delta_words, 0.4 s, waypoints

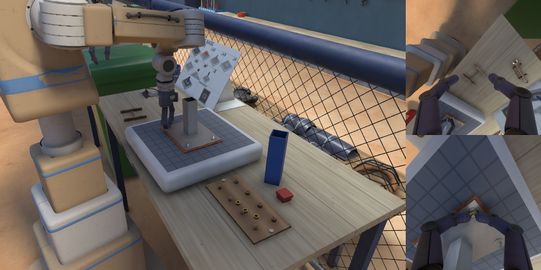R -128 520 975, 1 100 0, 18 0 98, 7, tips 0 -12 130, 0 11 131. L -432 348 1264, 0 100 -1, 31 0 95, 57, tips 0 37 146, 0 -36 146. Base. Camera 599, 0 50 87, 100 1 0

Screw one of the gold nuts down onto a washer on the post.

R right 0 cw 22 close 7t500505497i500492495 L right 0t500500500i500500500
